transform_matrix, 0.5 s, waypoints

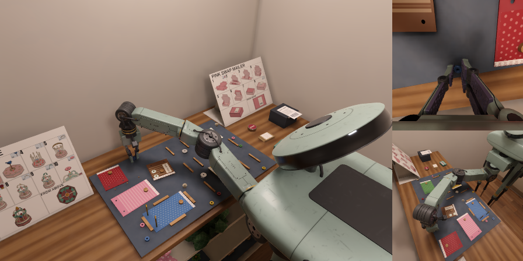R 866 155 850, 0 0 -100, 22 97 0, 15. Base. Camera -26 522 1685, 62 -51 -60, -64 -77 1
matrix: -0.975 0.224 0.001 0.866 0.224 0.975 0.003 0.155 -0.001 0.003 -1.000 0.850; gripper: 0.015
base: 0.000 0.000 0.000

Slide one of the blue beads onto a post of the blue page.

matrix: -0.975 0.223 0.001 0.827 0.223 0.975 0.004 0.169 0.000 0.004 -1.000 0.886; gripper: 0.011
